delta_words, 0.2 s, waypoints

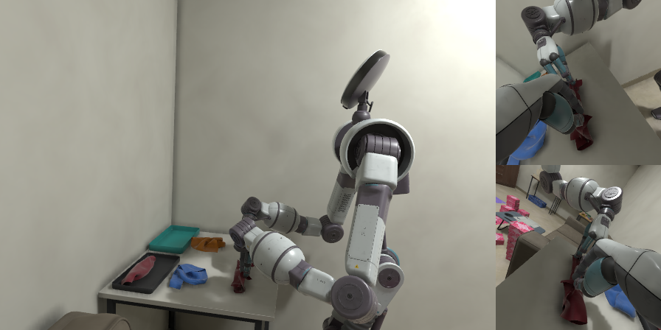R 38 627 1440, -4 97 -26, -15 -26 -95, 0, tips 20 55 151, 30 67 154, 6 64 152. L 30 636 1307, 0 100 4, 2 4 -100, 0, tips 22 -51 151, 30 -70 153, 6 -73 153. Base. Camera 704, 1 14 99, 100 -6 0

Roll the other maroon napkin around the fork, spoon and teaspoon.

R left 7 away 1 tipright 4t503510496i499490496m500499500 L left 6 near 1 tipright 4t501491497i499507497m500503499 B500500500
